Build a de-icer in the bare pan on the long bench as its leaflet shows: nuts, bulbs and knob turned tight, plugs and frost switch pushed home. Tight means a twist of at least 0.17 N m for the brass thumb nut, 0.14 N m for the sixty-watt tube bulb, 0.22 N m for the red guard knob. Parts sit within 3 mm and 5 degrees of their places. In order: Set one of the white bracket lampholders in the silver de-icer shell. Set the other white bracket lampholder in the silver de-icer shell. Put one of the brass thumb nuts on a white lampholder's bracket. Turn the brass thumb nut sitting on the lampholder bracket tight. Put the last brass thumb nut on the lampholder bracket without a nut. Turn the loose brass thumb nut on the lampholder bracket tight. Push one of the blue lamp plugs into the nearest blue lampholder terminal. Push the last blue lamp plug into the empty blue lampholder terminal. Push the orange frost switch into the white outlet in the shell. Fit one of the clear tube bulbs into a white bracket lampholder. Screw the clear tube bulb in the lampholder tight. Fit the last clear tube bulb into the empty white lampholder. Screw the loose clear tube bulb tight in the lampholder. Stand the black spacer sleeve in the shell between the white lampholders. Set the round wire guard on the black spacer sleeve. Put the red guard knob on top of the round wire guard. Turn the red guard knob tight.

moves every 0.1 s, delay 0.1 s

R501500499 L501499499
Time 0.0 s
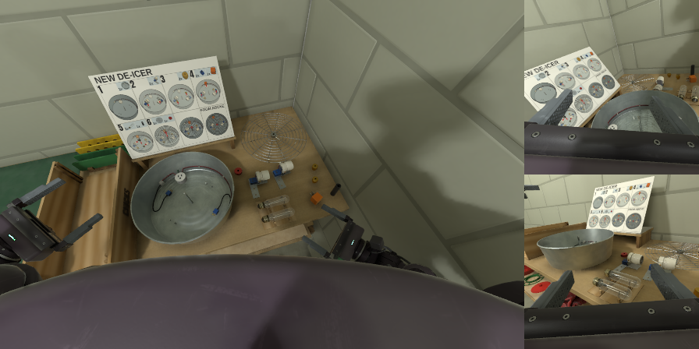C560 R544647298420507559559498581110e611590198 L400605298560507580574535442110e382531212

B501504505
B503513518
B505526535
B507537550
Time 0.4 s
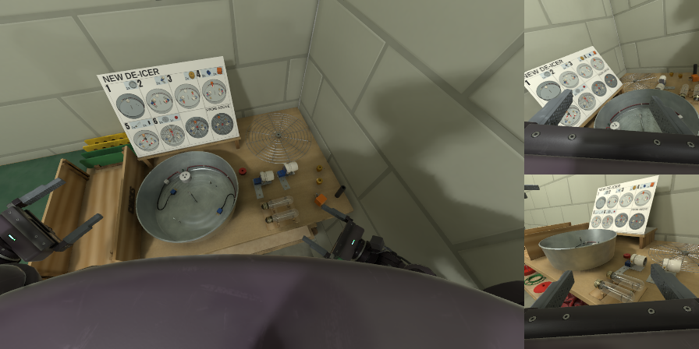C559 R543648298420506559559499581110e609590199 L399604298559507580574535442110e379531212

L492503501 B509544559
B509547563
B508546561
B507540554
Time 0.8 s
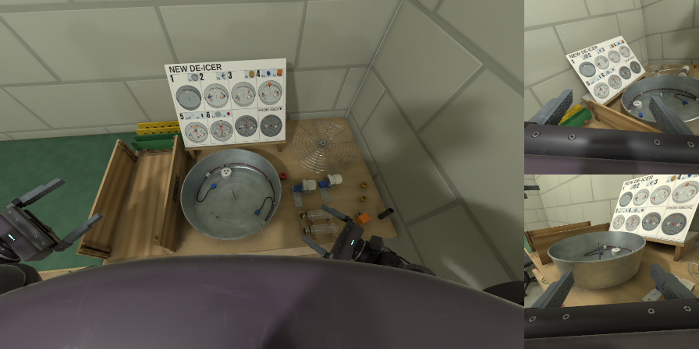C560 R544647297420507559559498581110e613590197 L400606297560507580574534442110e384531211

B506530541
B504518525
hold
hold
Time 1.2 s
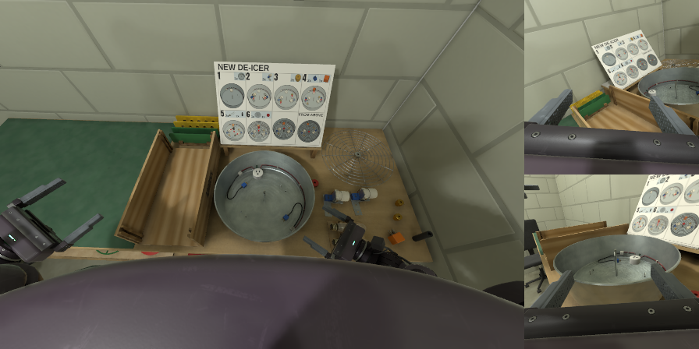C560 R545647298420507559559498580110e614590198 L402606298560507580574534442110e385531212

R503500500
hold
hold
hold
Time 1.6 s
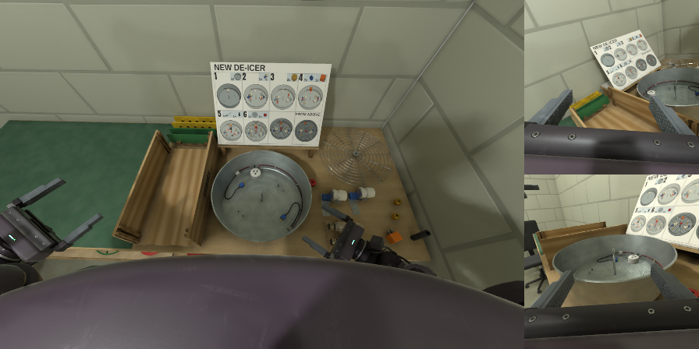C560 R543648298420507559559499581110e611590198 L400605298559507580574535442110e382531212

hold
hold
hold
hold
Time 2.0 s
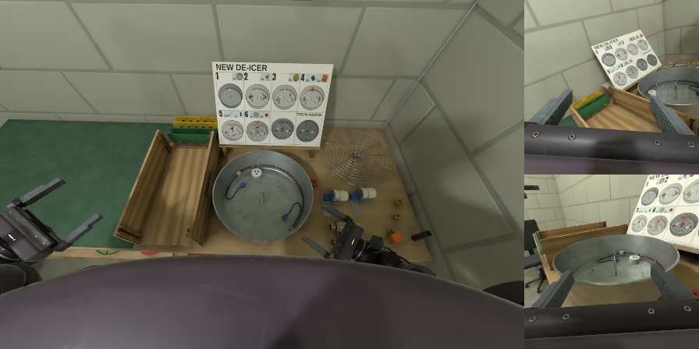C560 R544647298420507559559498581110e612590198 L400605298560507580574534442110e382531212

L501500499
R500499500e500501498 L500503499e500504500
Re501504497 L500508500e500509500
R500499499e502506495 L500512500e500513500
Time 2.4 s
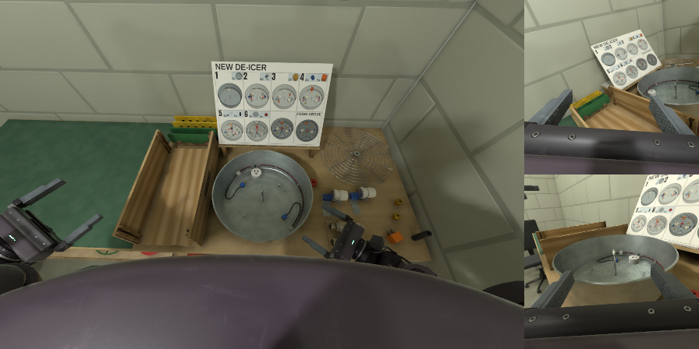C559 R544646298420507559559499581110e612590198 L400606298560507580574534442110e382532212

Re502507494 L501514499e500515500
Re501508494 L501514499e500515499
Re501508495 L501513499e500514499
R501500500e501506496 L501510499e500511500
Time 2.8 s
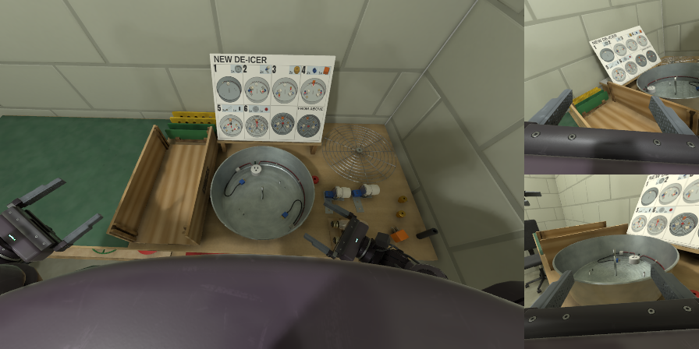C560 R543639298420507559559498581110e612586195 L400605298560507580574534442110e382532212

Re500504498 L501505500e500506500
L501501500
hold
hold
hold
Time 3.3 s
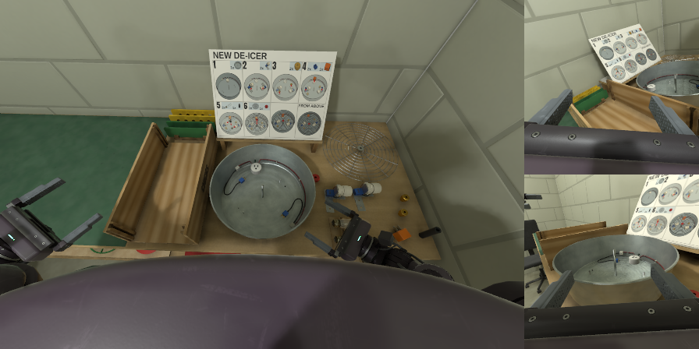C560 R544637298420507559559498581110e612585195 L400605298559507580574534442110e382531212

R500481499
R500463499
R500459499
R501461499
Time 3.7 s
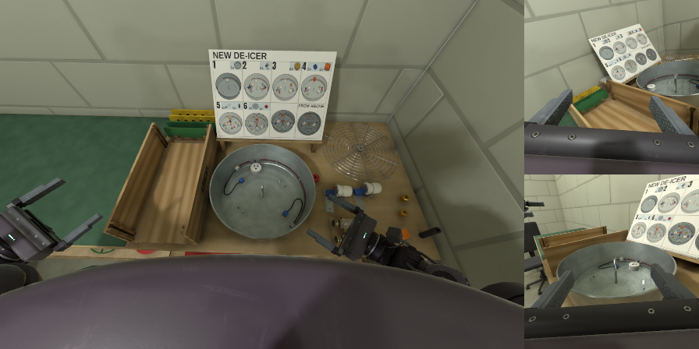C560 R543625298420507559559498581110e613579191 L400605298560507580574534442110e382531212

R501467500e490493486
R501474500e484503486
R500482500e487505490
R500490500e491504494
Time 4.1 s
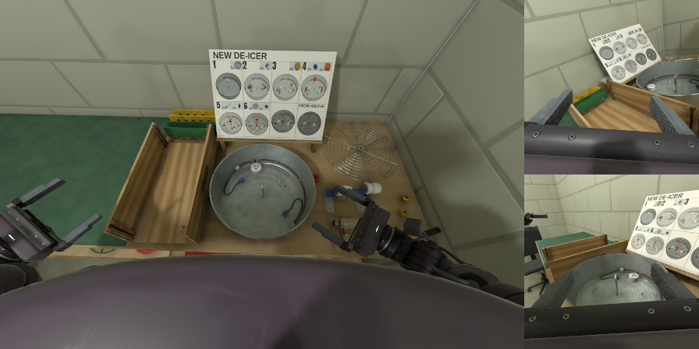C559 R543613298420507559559498580110e608578185 L400605298560507580574534442110e382531212

R501495500e495503498
hold
hold
hold
hold
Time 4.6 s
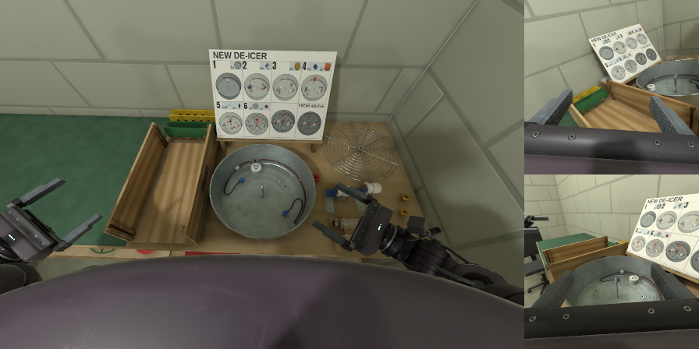C559 R543612298420507559559498581110e607579185 L400605298560507580574534442110e382531212

hold
hold
R502500499
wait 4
R500500500
R498499501500499501500
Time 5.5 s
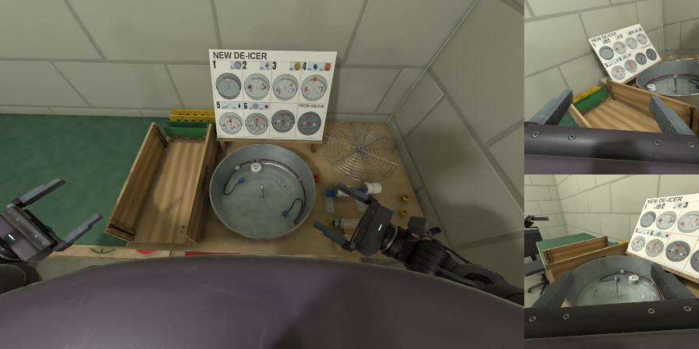C559 R544612298420507559559498581110e607579185 L400605298560507580574534442110e382531212

R496499502
R495499502500498502500
R493499502500497502500e501509506
R491498503500497502500e500511507
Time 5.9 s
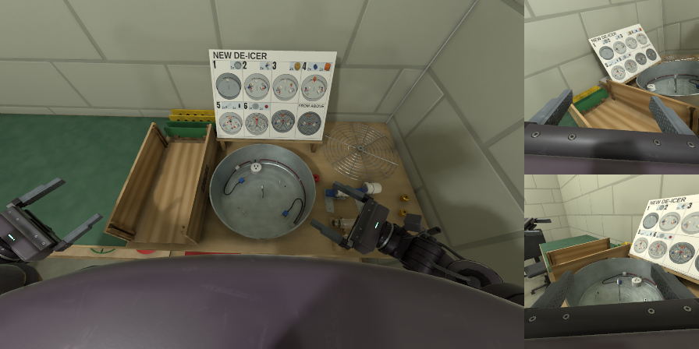C560 R541611299418505557557500582110e607582187 L400605298560507580574534442110e382531212

R489498503500497502500e501512509
R487498503501496503500e502513511
R485497503501495503500e503514513
R484497503500494503500e503514515
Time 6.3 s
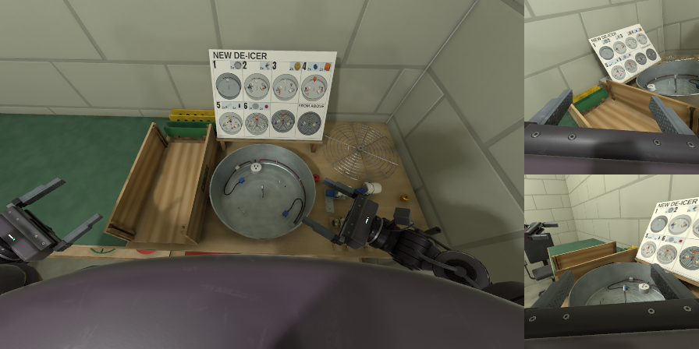C559 R535610301414501552552501586110e608587192 L400605298559507580574534442110e382531212

R483497503500493502500e504515517
R481497502500493502500e504515519
R480497502500492502500e504515521
R479497501500491501500e504515524
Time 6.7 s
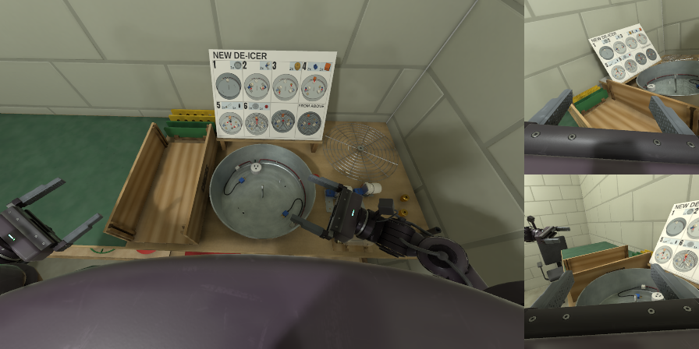C560 R526609302409498542541503591110e610594201 L400605298559507580574534442110e382531212

R478497500500491500500
R478498499500490500500
R479498498500489499500
R480500497500489498500
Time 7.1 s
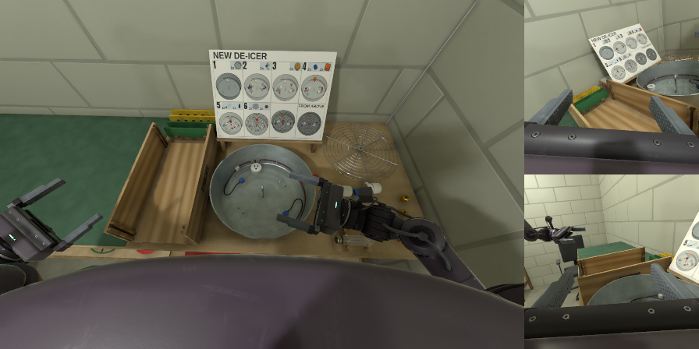C560 R515608302404498527527503596110e612600213 L400605298559507580574534442110e382531212

R480502496501489497500
R481502494501489495500e507505534
R484504494500488494500e508502535
R487507494500488493500e506500536
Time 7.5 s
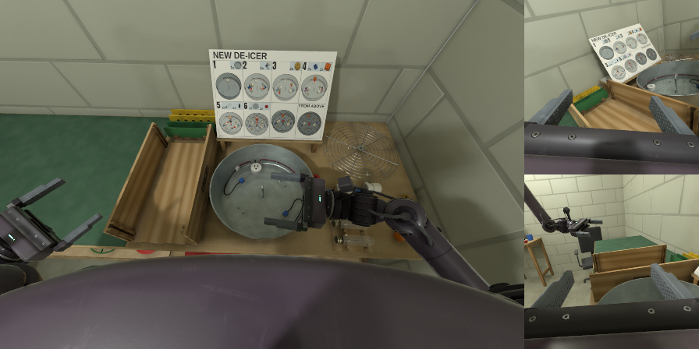C560 R506610300401505509509501600110e614603228 L400605298559507580574534442110e383531212

R489509494501489491500e506497535
R492512495501490490500e507494535
R495513495501490489500e507492535
R500515496501490488500e506489534
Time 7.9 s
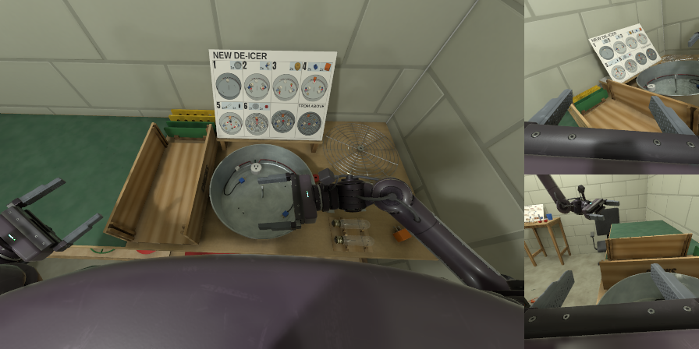C560 R502615298402520493493500600110e617601243 L400605298559507580574534442110e383531211

R504516499501491487500e506487533
R508517501502492486500e506484532
R512518503502494485500e506482529
R517519506502495484500e506480527
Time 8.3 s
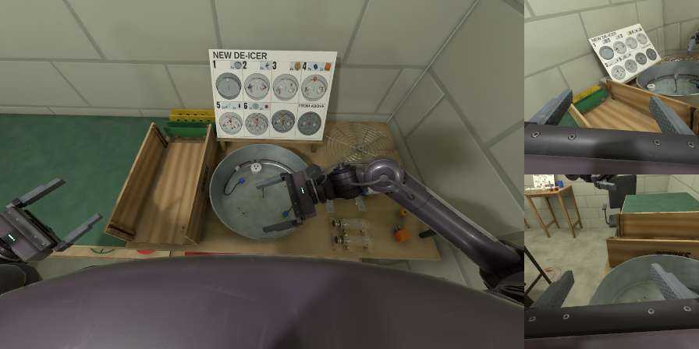C560 R505623299410541482481500598110e620594257 L400605298559507580574534442110e383531211

R521518508502495484500e505479526
R525517510502497483500e505477523
R528515513502498483500e505476520
R531513514502499484500e504476518
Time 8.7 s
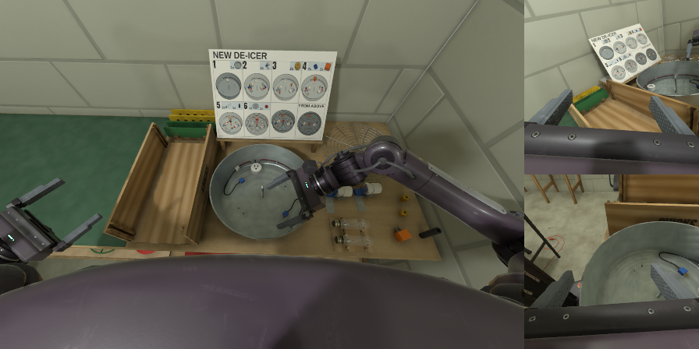C560 R515631304425562479476503597110e622584267 L400605297559507580574534442110e383531211

R533512516503500484500e505475515
R535509517503501484500e505474513
R538506517502502484500e504476511
R538504517502503485500e503477509
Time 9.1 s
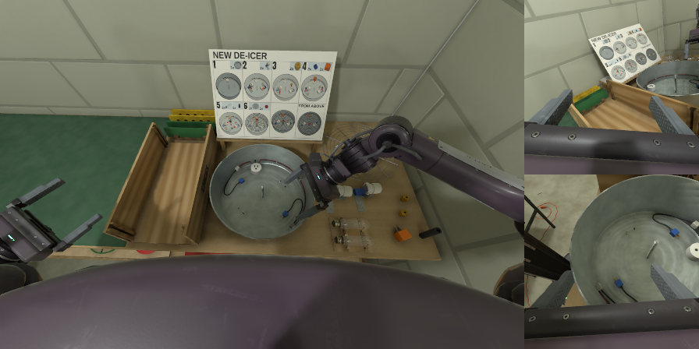C560 R531635311442580483479505598110e624572272 L400605297559507580574534442110e383531211

R539502518503504485500e503477507
R539499517503504486500e503478505
R538497515502504487500e503479503
R537496514502505488500e503481501
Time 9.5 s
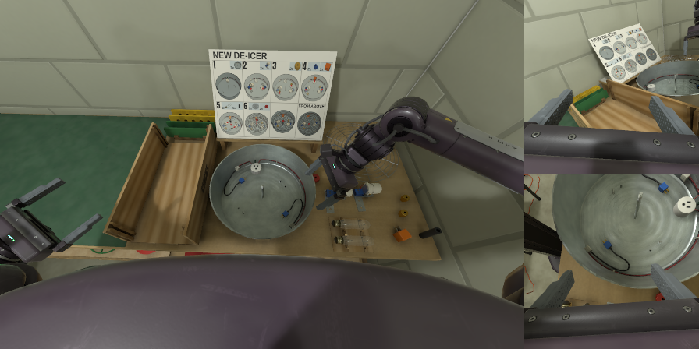C560 R547635320459591489486505599110e626563274 L400605297560507580574534442110e382531211

R536495514502505489500e502482502
R535493512502505490500e502483501
R533492510502505491500e502486500
R530492509502505492500e502486499
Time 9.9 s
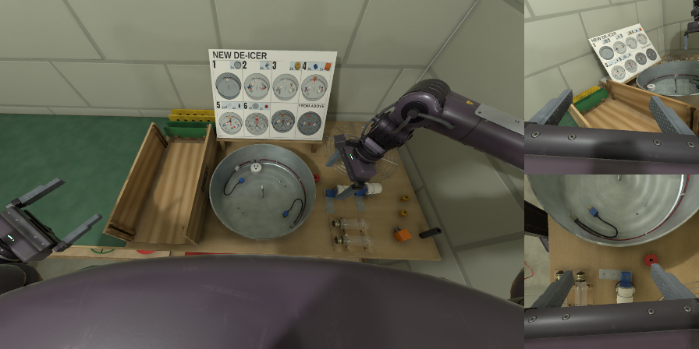C560 R563633326473596495495504600110e627555273 L400605297560507580574534442110e382531211

R528493507502505492500e502488499
R526492506502504493500e502489498
R522492505501504494500e501490499
R519493504501504495500e501491499
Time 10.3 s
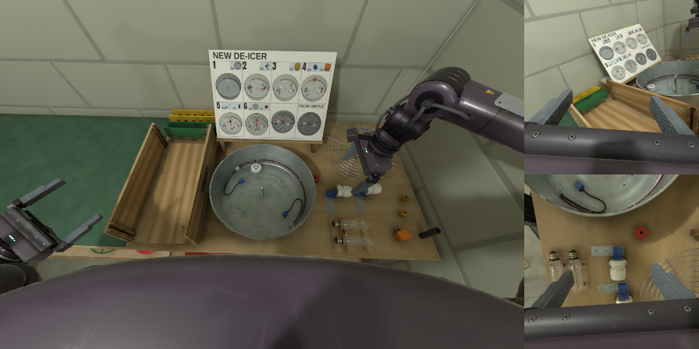C560 R574630329483599499502502600110e628550272 L400606297559507580574534442110e382532211

R517494503501503496500e501494498
R514495503501502497500e500495499
R511496501500502497500e501496500
R508496500500502498500e500496500
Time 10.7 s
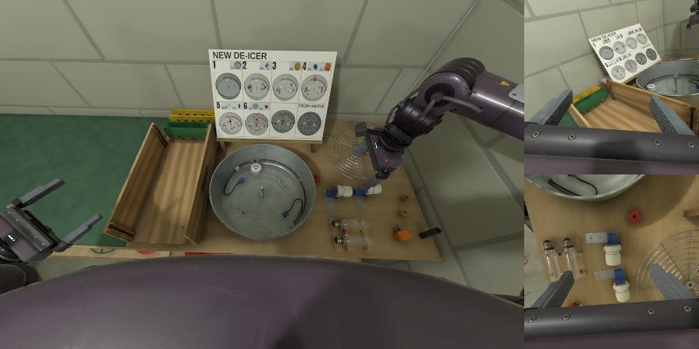C560 R580627331488599500506501600110e629547271 L400605297560507580574534442110e382531211

R505498500
hold
hold
hold
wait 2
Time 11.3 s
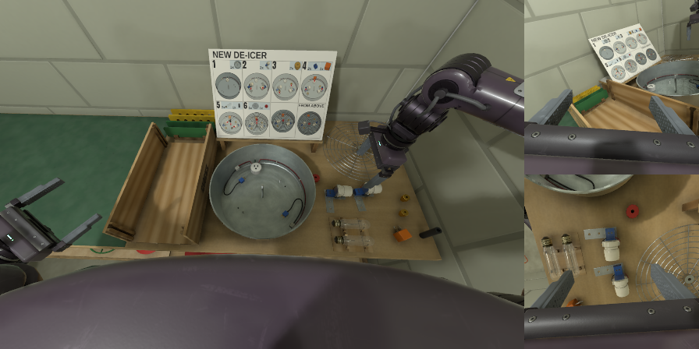C560 R581626331489599500507500600110e629546270 L400605297560507580574534442110e383531211

R500499498
hold
hold
R500520499501500499486e499501503
R500540499501500499466e498505506
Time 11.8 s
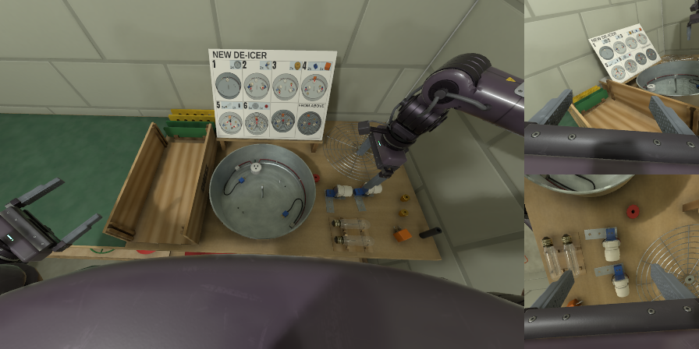C560 R581630331490599501507500600110e629547271 L400605297560507580574534442110e383531211

R501543499e498509507
R501537499500500500460
R501528499500500500460
R501521499501500500460
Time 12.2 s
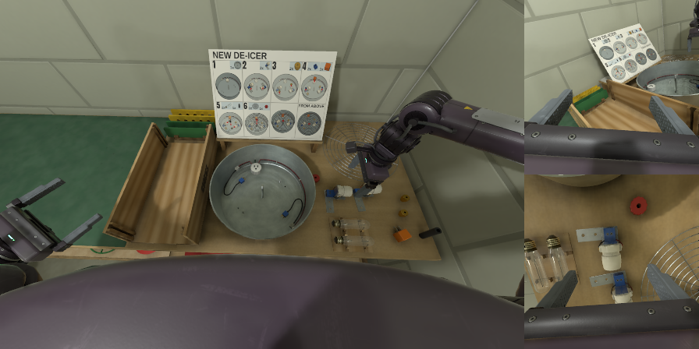C560 R581647330490600500507501600086e627551274 L400605297560507580574534442110e382531211

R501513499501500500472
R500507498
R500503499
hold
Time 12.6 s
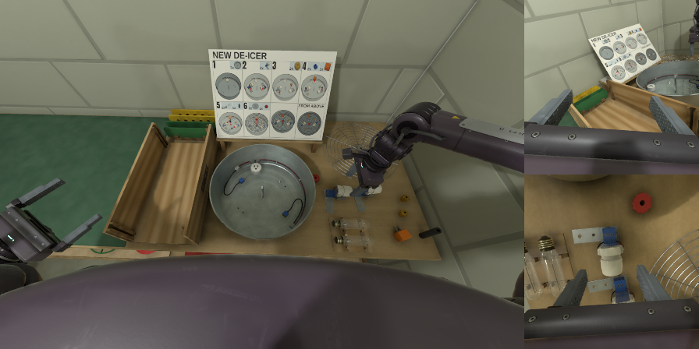C560 R581651331490600501507500600060e627553274 L400605297559507580574534442110e382531211

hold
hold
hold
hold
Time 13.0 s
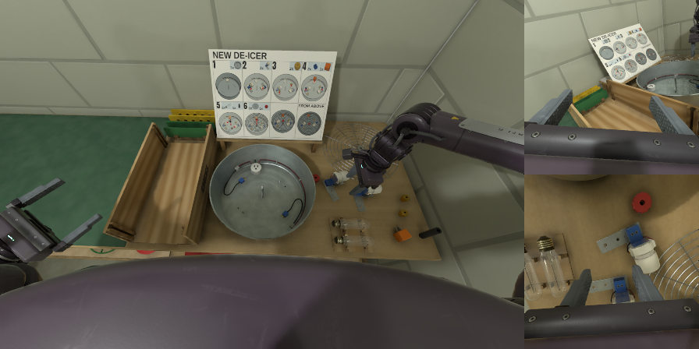C560 R581651331490600501507500600058e627553274 L400605297560507580574534442110e382531211

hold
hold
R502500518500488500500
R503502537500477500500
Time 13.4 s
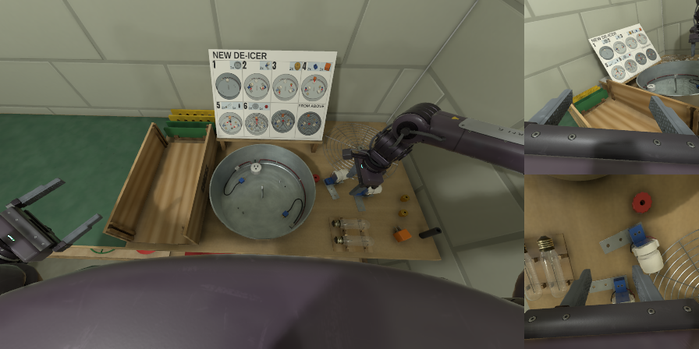C560 R581651334490600500499500600058e625553278 L400605297560507580574534442110e382531212

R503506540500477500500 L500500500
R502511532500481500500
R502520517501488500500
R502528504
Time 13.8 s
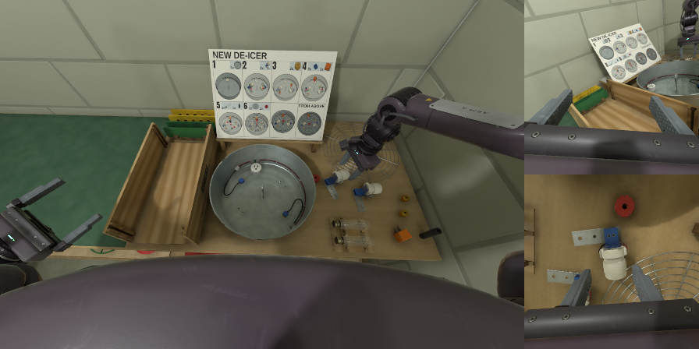C560 R582657347490599497471500596058e616554288 L400605297560507580574534442110e383531210

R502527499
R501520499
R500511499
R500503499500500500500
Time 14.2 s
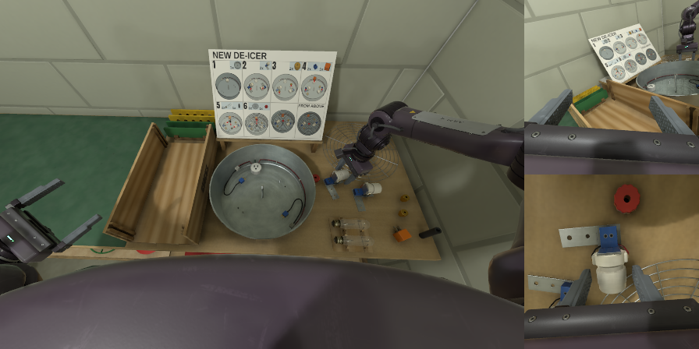C560 R582666348490600498471500596058e613559291 L400605297559507580574534442110e382531211

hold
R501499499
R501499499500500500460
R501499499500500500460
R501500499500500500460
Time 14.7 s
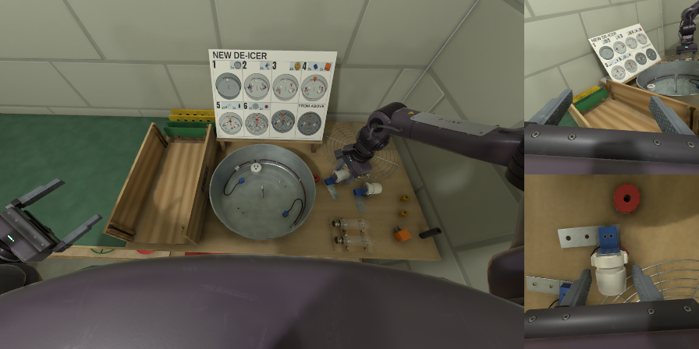C560 R582666348491600497471500596058e613559291 L400605297560507580574534442110e382531211

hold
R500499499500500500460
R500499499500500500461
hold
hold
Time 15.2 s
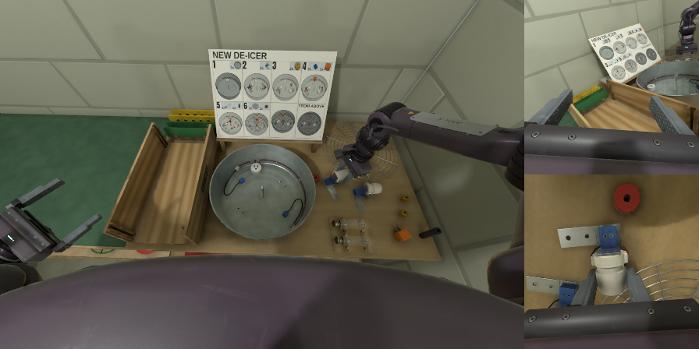C560 R582666348491600497471500596038e613559291 L400605297560507580574534442110e382531211

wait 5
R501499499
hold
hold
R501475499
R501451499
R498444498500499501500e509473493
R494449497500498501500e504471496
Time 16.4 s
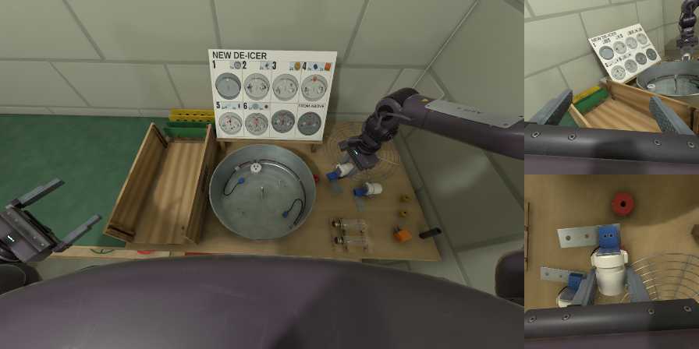C560 R582650348490599497470500595038e617551288 L400605297560507580574534442110e382531211

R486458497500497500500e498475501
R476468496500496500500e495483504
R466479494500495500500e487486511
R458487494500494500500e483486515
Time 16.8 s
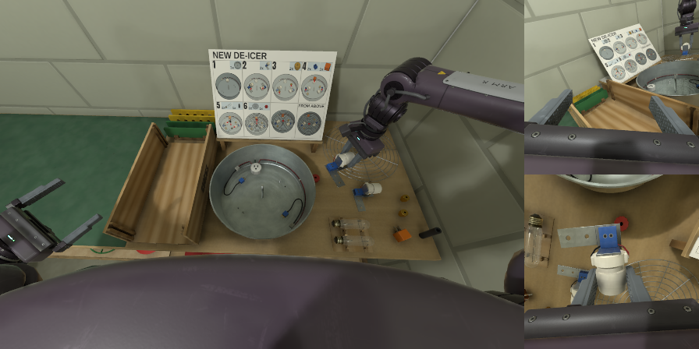C560 R572635346491600497464499593038e615542289 L400605297560507580574534442110e382531211

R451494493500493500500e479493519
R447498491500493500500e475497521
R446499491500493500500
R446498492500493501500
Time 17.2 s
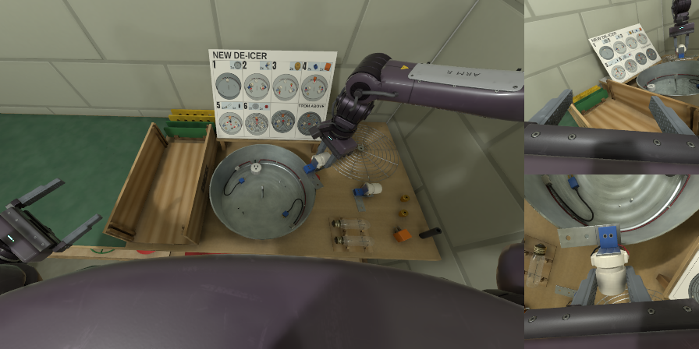C560 R549634343492600496455500589038e605539298 L400605297559507580574534442110e383531211

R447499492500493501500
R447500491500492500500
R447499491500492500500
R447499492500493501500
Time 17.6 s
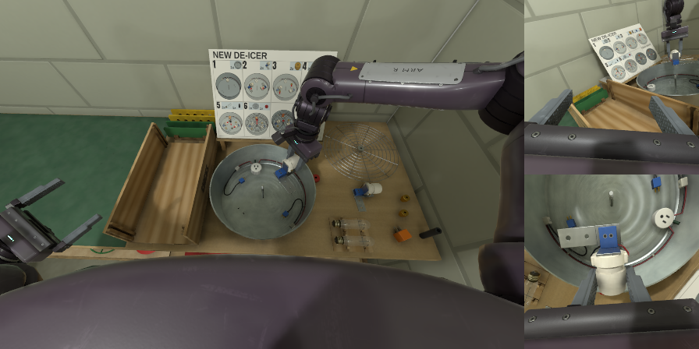C560 R524634340493600495444500583038e589540306 L400605297559507580574534442110e383531211

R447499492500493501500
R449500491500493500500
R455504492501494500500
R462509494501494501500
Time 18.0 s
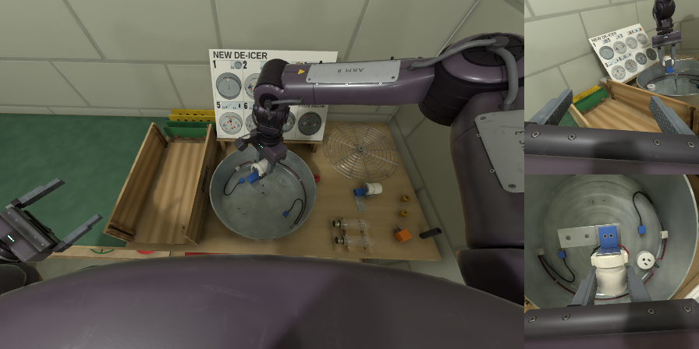C560 R502635336493600494436500577038e571542311 L401605297559507580574534442110e383531211

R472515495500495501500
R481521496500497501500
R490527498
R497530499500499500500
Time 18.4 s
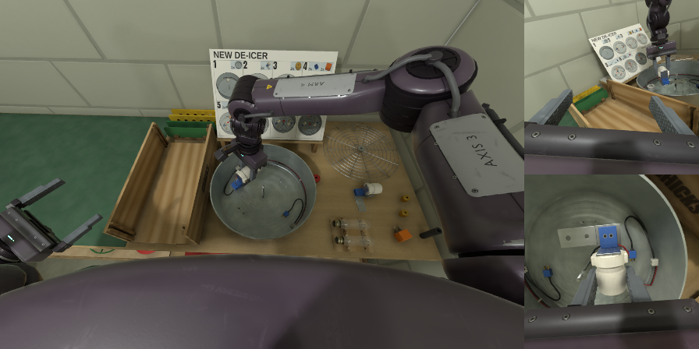C560 R492645335493600494432500574038e561548312 L401605297559507580574534442110e383531211

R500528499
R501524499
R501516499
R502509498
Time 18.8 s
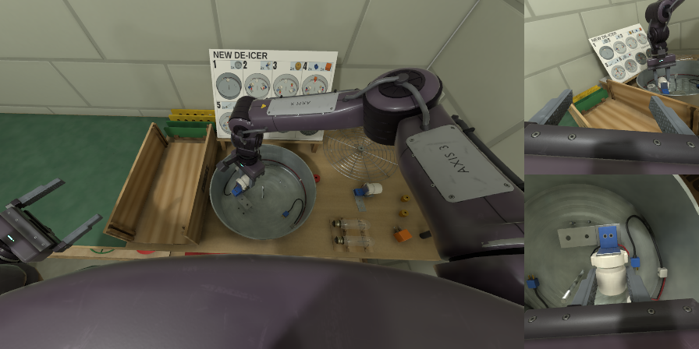C560 R492656335493600493432500573038e558554312 L401605297559507580574534442110e383531211

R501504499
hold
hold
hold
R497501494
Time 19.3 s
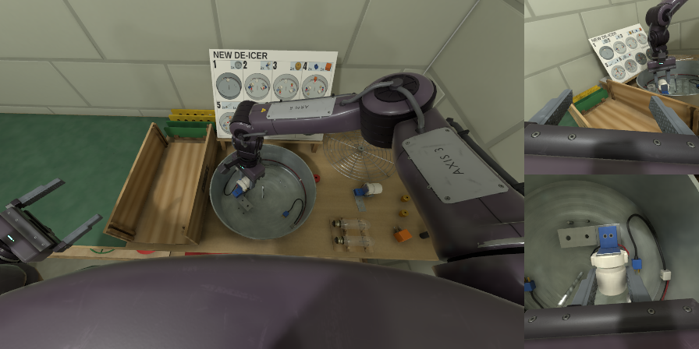C560 R492657335493600494432500573038e557555312 L401605297560507580574534442110e383531211

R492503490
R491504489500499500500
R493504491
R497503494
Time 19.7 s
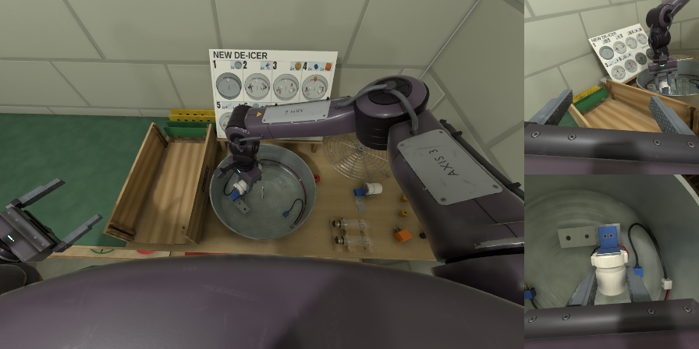C560 R488659332493600493431500573038e555556311 L401605297560507580574534442110e383531211

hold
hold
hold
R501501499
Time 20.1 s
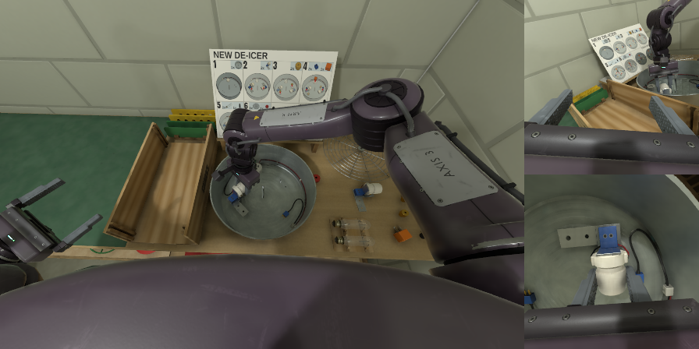C560 R488660331493600493431500573038e555557311 L401605297560507580574534442110e383531211

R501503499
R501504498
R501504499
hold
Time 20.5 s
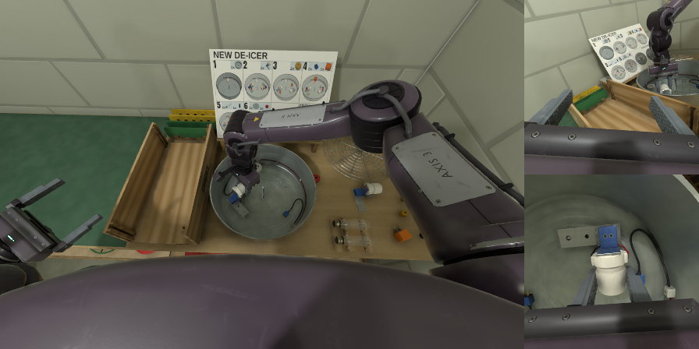C560 R488662331493600493431500573038e554558311 L401605297560507580574534442110e383531211

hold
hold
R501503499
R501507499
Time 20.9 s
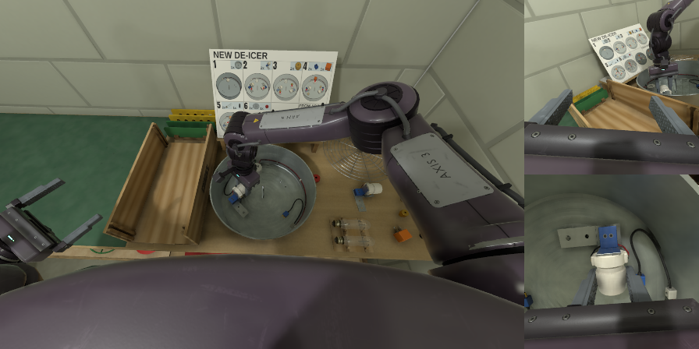C560 R488663331493600493431500573038e554558311 L401605297560507580574534442110e383531211

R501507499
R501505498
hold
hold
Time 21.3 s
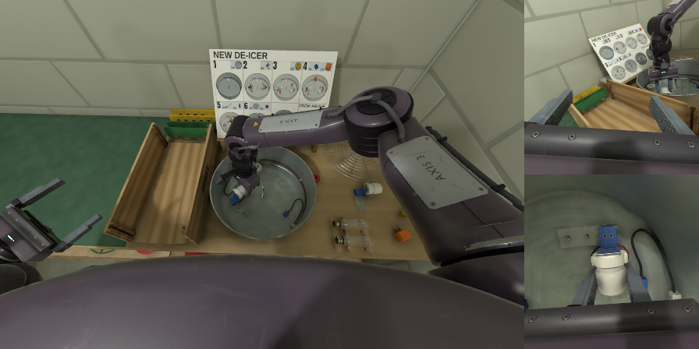C560 R488665331493600494431500573038e553560311 L401605297560507580574534442110e383531211

R501500499500500500518
hold
hold
hold
hold
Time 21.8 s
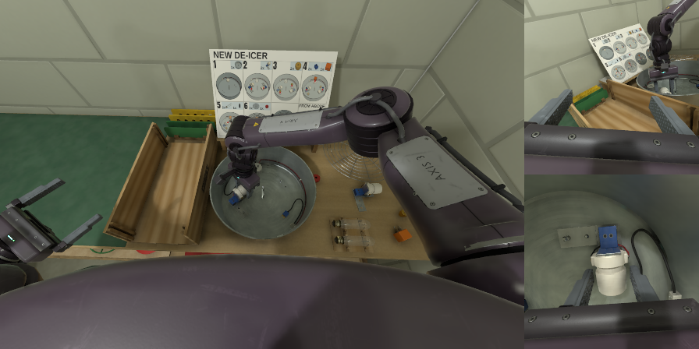C560 R488665331493600493431500573056e553560311 L401605297560507580574534442110e383531211

hold
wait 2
R501476499
R502454499500501500500
R507451499500502500500
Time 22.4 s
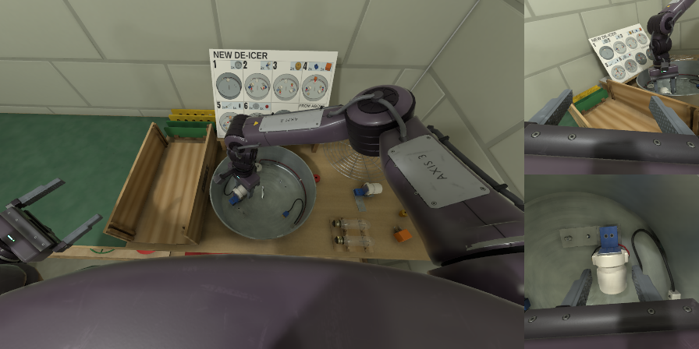C560 R488658331493600494431500573056e556554311 L401605297560507580574534442110e383531211

R512458498500503500500
R522468499500504500500
R533478499500505500500
R543487500500506500500
